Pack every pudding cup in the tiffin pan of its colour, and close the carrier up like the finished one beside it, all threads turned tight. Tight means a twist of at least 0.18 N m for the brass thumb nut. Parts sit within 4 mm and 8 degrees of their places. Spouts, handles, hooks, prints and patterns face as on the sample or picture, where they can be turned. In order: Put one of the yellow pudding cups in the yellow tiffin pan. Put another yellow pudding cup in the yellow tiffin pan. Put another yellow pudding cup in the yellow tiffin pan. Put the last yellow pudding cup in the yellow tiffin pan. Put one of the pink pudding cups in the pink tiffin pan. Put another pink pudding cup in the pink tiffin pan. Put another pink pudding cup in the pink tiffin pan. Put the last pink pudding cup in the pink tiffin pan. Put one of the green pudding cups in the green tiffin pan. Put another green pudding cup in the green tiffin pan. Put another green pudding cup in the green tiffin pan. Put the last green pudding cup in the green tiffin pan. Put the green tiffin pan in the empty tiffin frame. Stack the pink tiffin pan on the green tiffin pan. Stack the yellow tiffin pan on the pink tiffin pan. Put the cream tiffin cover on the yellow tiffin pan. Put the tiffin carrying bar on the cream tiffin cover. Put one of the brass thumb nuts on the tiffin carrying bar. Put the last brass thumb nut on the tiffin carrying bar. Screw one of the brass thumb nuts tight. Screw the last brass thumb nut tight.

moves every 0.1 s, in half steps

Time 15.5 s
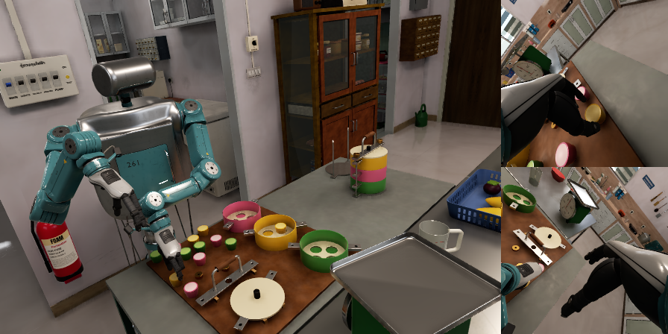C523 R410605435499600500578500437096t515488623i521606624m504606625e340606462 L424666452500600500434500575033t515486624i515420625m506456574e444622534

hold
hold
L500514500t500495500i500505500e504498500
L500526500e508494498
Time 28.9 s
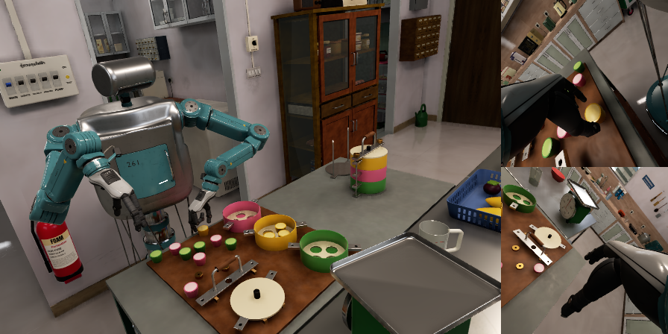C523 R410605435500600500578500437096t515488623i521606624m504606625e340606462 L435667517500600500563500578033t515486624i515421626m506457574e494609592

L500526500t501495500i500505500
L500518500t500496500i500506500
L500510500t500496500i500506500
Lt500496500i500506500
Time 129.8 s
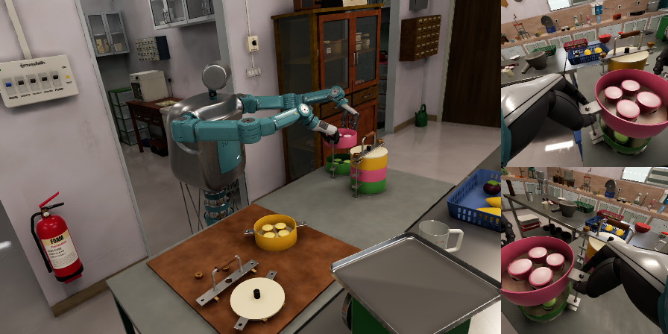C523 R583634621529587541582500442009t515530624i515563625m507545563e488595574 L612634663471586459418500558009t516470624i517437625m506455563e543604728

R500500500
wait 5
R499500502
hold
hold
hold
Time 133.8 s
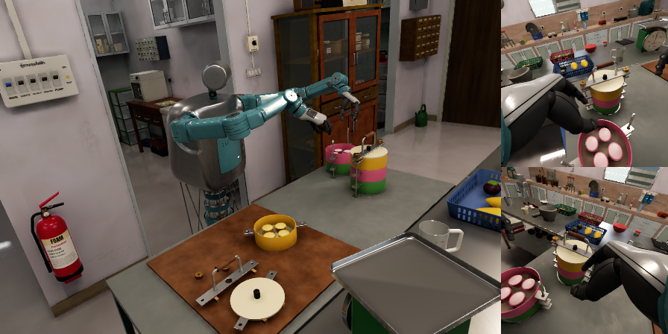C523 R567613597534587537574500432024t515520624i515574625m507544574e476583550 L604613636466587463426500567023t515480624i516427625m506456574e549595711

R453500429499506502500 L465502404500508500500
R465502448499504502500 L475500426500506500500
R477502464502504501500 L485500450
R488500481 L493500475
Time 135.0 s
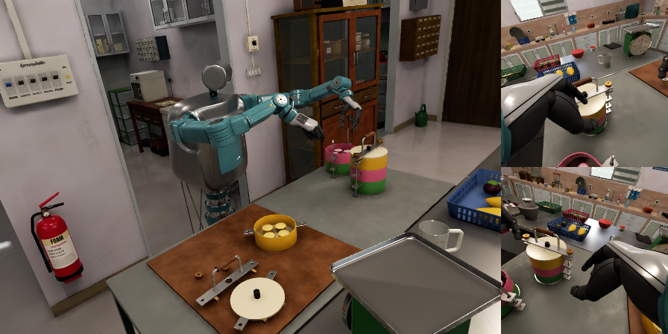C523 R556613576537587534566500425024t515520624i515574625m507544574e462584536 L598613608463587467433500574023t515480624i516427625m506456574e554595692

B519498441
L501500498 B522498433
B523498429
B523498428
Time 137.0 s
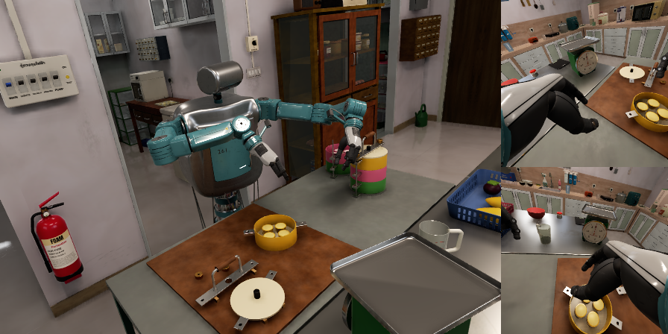C523 R514622510548587512523500403024t515520624i515574625m507544574e413589516 L566622519451587488477500597023t515480624i516427625m506456574e571600617

R416590473500510500500e416544494 L413592462500510500500
R414594474500510500500e415542500 L412594461500510500500
R414596474500510500500e418544506 L412594461500510500500
R414596474500510500500e420544512 L413594462500510500500
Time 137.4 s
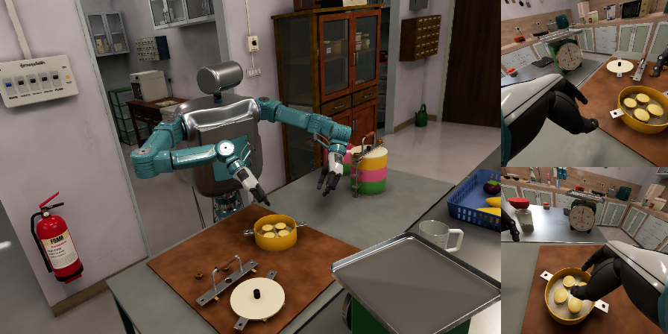C523 R499639505549587509517500402024t515520624i515574625m507544574e396599516 L550639512451587492483500598023t515480624i516427625m506456574e565610611

R420586475500510500500e429538515 L419588465500510500500
R430576478500508500500e440532516 L427578467498508499500
R447560484500506500500e453522514 L443558474
R463542488 L462542483500502500500
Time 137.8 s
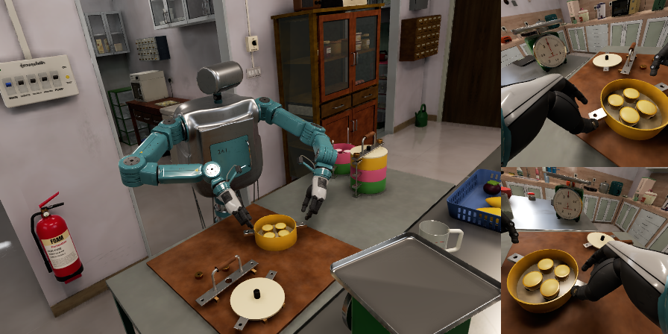C523 R482658499550587505511500401024t515520624i515574625m507544574e382606519 L532658505451587495489500599023t515480624i516427625m506456574e556617603

R481520494 L482522492
hold
hold
hold
hold
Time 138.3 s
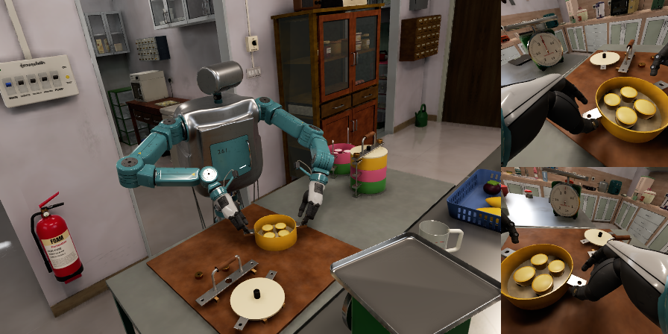C523 R479661499550587505510500401024t515520624i515574625m507544574e380607520 L530661504450587495490500599023t515480624i516427625m506456574e554618602

R501514498t500503500i500497500 L500514500t500497500i500503500
R501528498t500505500i500495500 L500528500t500495500i500505500
R500534500i500495500 L500532500
R500528500t500504500i500495500 L500524500t500496500i500505500
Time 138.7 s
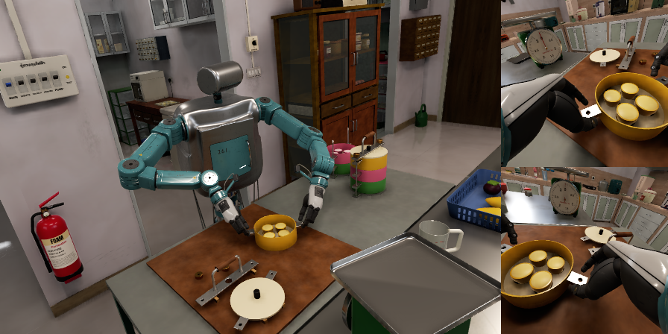C523 R479665498550587505510500401018t515524624i515570625m507544574e381609520 L530665504450587495490500600017t515476624i516431626m506456574e553620602

R500516500t500504500i500495500 L500516500t500496500i500505500
R500508500t500504500i500495500 L500508500i500505500
Rt500504500i500494500 Lt500496500i500505500
Rt500504500i500494500 Lt500496500i500505500
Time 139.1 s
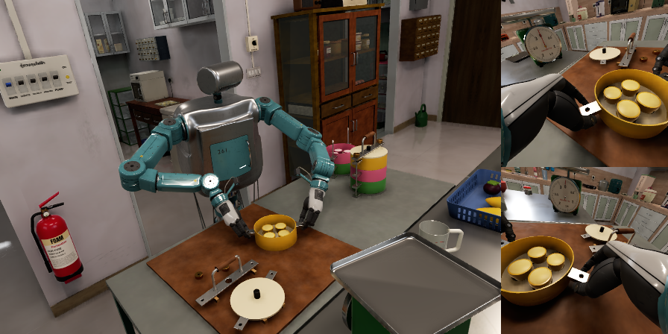C523 R479667498550587505510500401012t515528624i515565626m507544574e381610521 L529667504450587495490500599012t515473624i516436626m506456574e552621602

Rt500503499i500496499 Lt500497500i500504499
Rt501511497i502489496m500500498 Lt501490497i502511496m500500498
Rt502519494i503482493m500500497 Lt502482494i503518493m500500497
Rt502521493i503481492 Lt502480493i503520492m500500497
Rt502521493i503480493m500500497 Lt502479493i503520493m500500497
Rm500500497 Lm500500497
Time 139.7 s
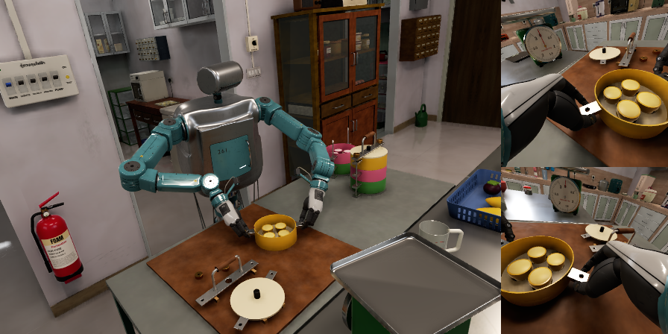C523 R479668498550587505510500401009t515529624i515562625m507544571e381610521 L529667504450587495490500599009t516471624i516438625m506456571e552621602

R500498500m500500497 Lm500500497
Rm500500497 Lm500500497
hold
Rm500500497 L500498500m500500497
R500496500 L500494500
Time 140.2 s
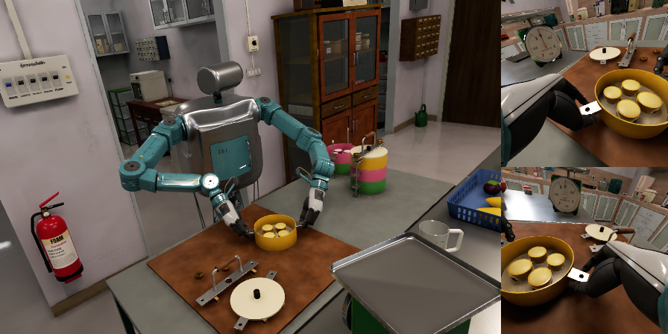C523 R479667498550587505510500401009t515529624i515562625m507544566e381610521 L530667504450587495490500599009t516471624i517438625m507456566e552621602

R500488500m500500497 L500488500m500500497
R500474500 L500474500
R500458500m500501498 L500458500
R500436500e496466495 L500436500m500499499e518466501
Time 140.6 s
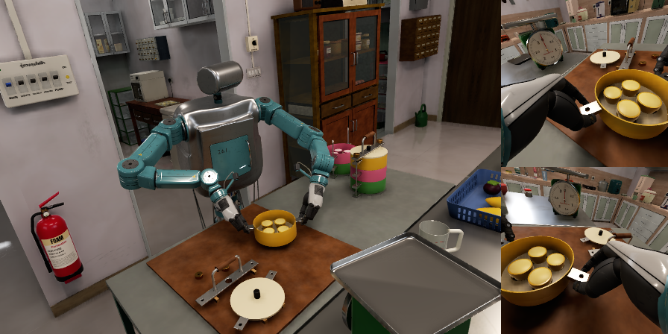C523 R479661498550587505510500401009t515529624i515562625m507545564e381608520 L530661503450587495490500599009t516471624i517438625m507456564e553620602

R502418501500498500500e494456494 L501420503
R511402501500496500500e500452493 L508402509499496502500
R521392503500492500500e509454492 L521392516499492502500
R535388506500490500500e525450489 L533386523500492500500
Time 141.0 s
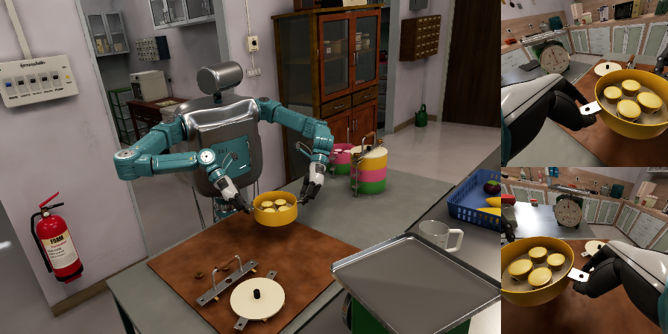C523 R482640499549587507514500401009t515529624i515562625m507545563e381599519 L532640506450587493486500599009t516471624i517438625m507455563e560610604

R545390510500490500500e539450488 L541388528500492500500
R557396514500492500500e551450488 L553396533500492500500
R565404519500492500500 L563404536500492500500
R577418526500492500500 L574418540500492500500
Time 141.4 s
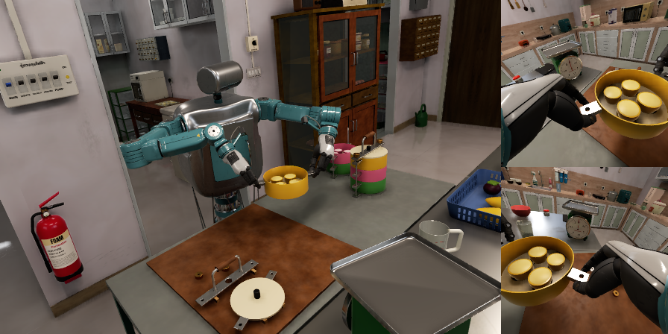C523 R493621502549587510519500402009t515529624i515562625m507545563e391588516 L542621512451587490480500598009t516471624i517438625m507455563e566600610

R585434528500490500500 L581436544500492500500
R584456527500492500500 L580458541500494500500
R576474525498494499500e573478505 L571474536500494500500
R558488519499496497500 L555488529502496501500
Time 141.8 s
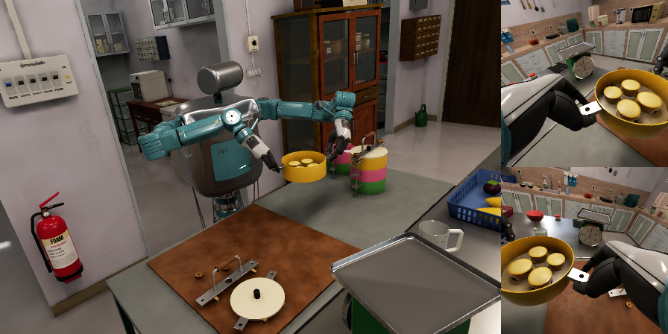C523 R512611508548587513525500403009t515529624i515562625m507545563e409583516 L561611521452587487474500597009t516471624i517438625m507455563e571596617

R542494515499496497500 L540492523
R523498508 L521496512500498500500
hold
hold
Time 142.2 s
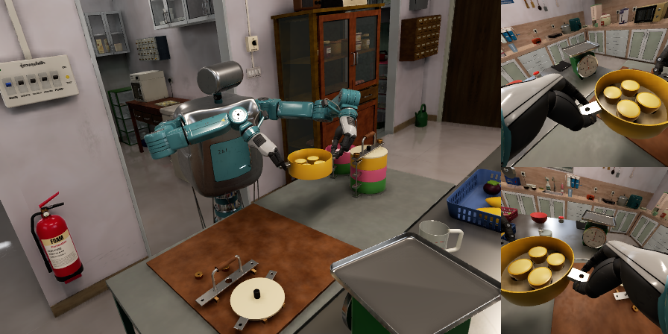C523 R516611509548586513527500404009t515529624i515562625m507545563e414582517 L565610523452587486473500596009t516471624i517438625m507455563e573596620

L498500499
B500500501
B498501508
B494504520
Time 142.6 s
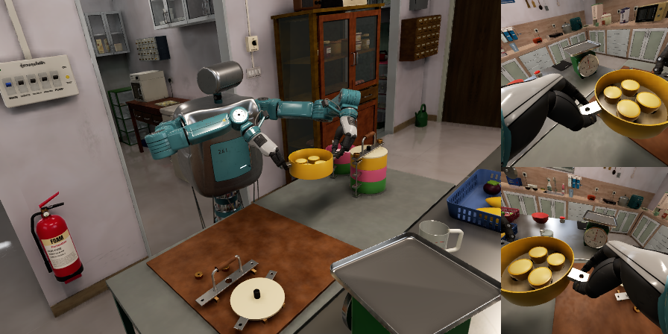C523 R517611510549586514528500404009t515529624i515562625m507545563e415582517 L565611524452587486472500596009t516471624i517438625m507455563e573596621

B489507535
R501496505 B485509548
B482510559
B480511566
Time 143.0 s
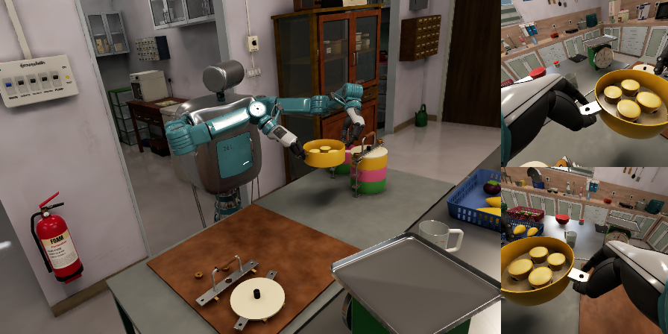C523 R537611532546586521543500410009t515529624i515562625m507545563e432582521 L582611554455587479457500590009t516471624i517438625m507455563e574596646

B478511570
B478512572
B478512570
B480511565
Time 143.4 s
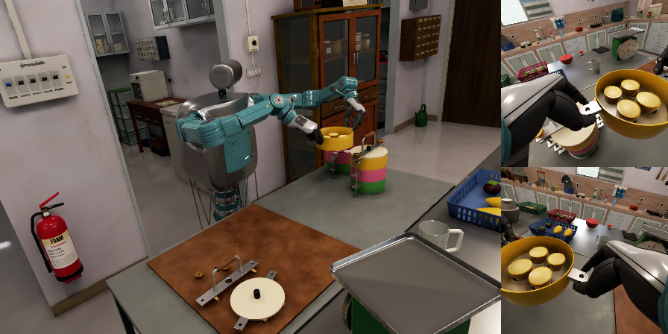C523 R557611566540587530561500421009t515529624i515562625m507545563e456582533 L597611597461587469439500579009t516471624i517438625m507455563e568596685

R498498499500500500500 B483509557
B486507546
B490506533
B495503519
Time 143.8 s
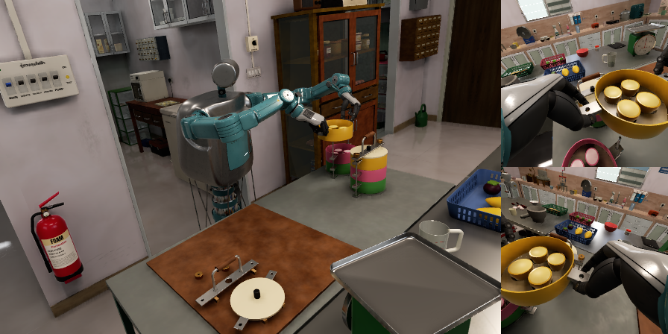C523 R565610588536587535571500429009t515529624i515562625m507545563e472582543 L600610624465587464429500570009t516471624i517438625m507455563e560596710

hold
hold
hold
hold
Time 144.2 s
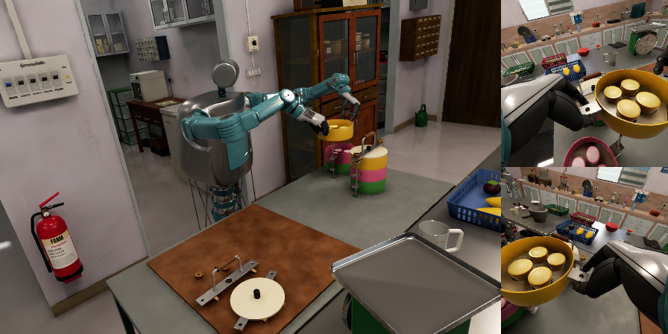C523 R565611587536587535571500430009t515529624i515562625m507545563e473582543 L600611623465587464429500570009t516471624i517438625m507455563e559596711

hold
hold
hold
R510502519500496500500 L505502524500496500500
R523508541500492500500 L512508551500492500500
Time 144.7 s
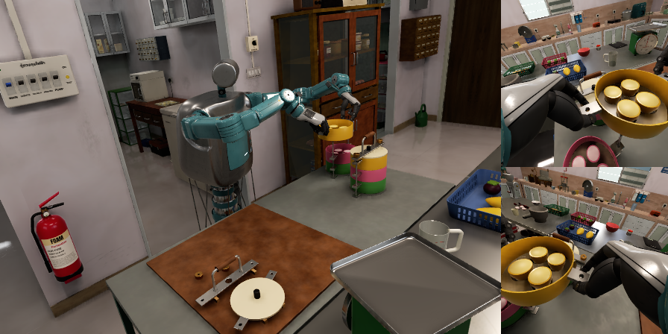C523 R565611589535586536572500430009t515529624i515562625m507545563e473582544 L601611625465587464428500569009t516471624i517438625m507455563e559596713

R534512561500490500500 L520512574500490500500
R541514569498488499500 L522514586498488499500
R544518576499486497500e549506551 L523518596498486499500t503480494
R547520582501484498500e550504558 L525520602500486500500
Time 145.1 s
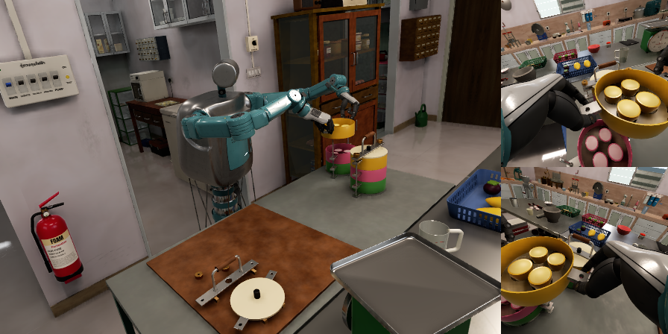C523 R574614603532587538578499437009t515529624i515562625m507545563e483584553 L605614643469587461422501563009t516471624i517438625m507455563e556599728

R545522586501486498500 L528520601500488500500
R539526580499490497500 L526524591500492500500
R527536557 L520536562500496500500
R514546531500498500500 L512546532
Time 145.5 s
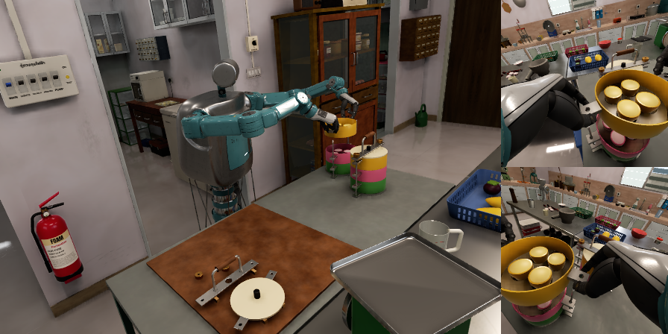C523 R582620619530586540582498443009t515529624i515562625m507545563e492587566 L611620661472587458418501557009t516471624i517438625m507455563e552601739

R504544509 L504544509
R499534502 L499532502
R498516499 L498516499
hold
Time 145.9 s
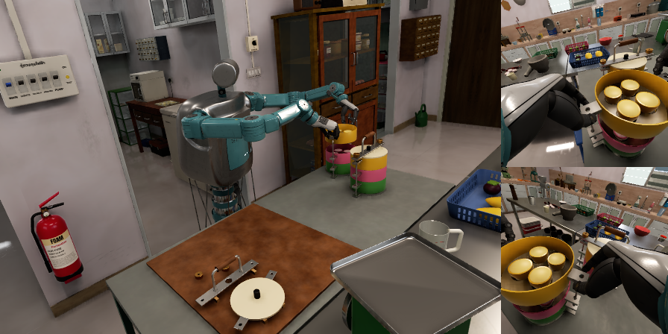C523 R583628621529586541582499443009t515529624i515562625m507545563e492592566 L611627662472587458418501557009t516471624i517438625m507455563e551604740

R500498500
L500498500
hold
R499500502 L500502500
R499504502500502500500 L500506500
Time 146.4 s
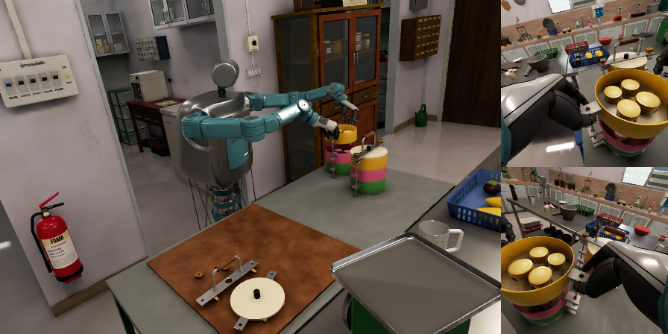C523 R583628621530586541582499443009t515529624i515562625m507545563e493592567 L612628662472587459418501557009t516471624i517438625m507455563e551604740

R499508502 L500508500
R499510502 L500508500e501494503
R500510500e500498500 L500510500e500496504
R500508500 L499510502
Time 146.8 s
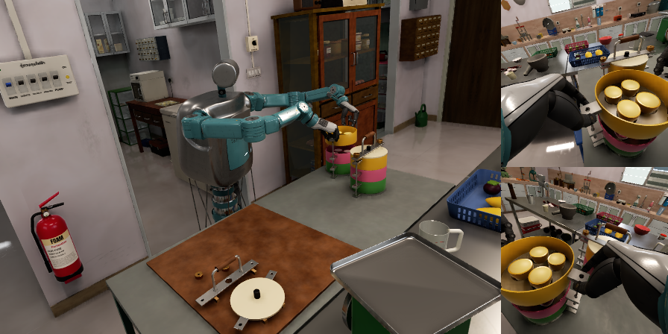C523 R583630621530586541582499443009t515530624i515562625m507545563e493592567 L612630662472587459418501557009t516471624i517438625m507455563e551604741

R500508500 L497510501
R498510499 L498508499
R498510499 L500510500
R500510500 L500510500
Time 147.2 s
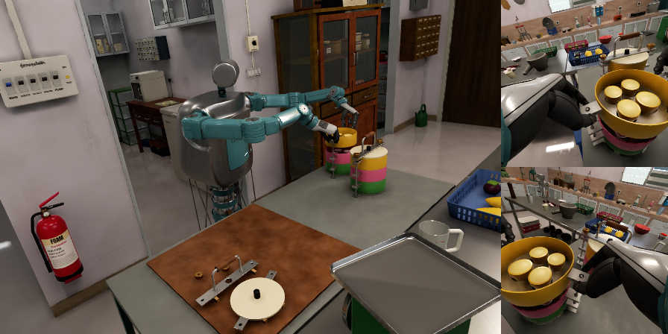C523 R583633621530586541582499443009t515530624i515562625m507545563e493593567 L612633662472587459418501557009t516471624i517438625m507455563e550605741

R500510500 L500510500
R499510502 L500510500
R498510499 L498510499
R500508500 L500508500
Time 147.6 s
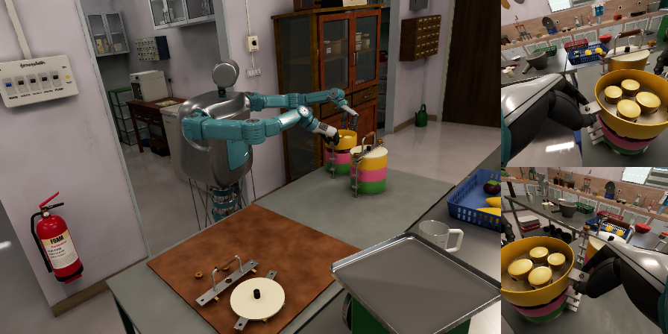C523 R583635621530586541582499443009t515530624i515562625m507545563e493595567 L612635662472587459418501557009t516471624i517438625m507455563e550606741

R500508500 L500508500
R499510502 L500510500
R499510502 L497510501
R500510500 L497510501
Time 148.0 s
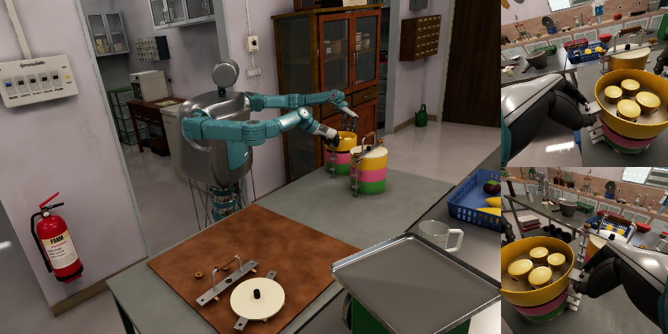C523 R583637621530586541582499443009t515530624i515562625m507545563e493596567 L612637662472587459418501557009t516471624i517438625m507455563e550607741

R500510500 L500508500
R498510499 L500508500
R498510499 L500510500
R500508500 L500510500
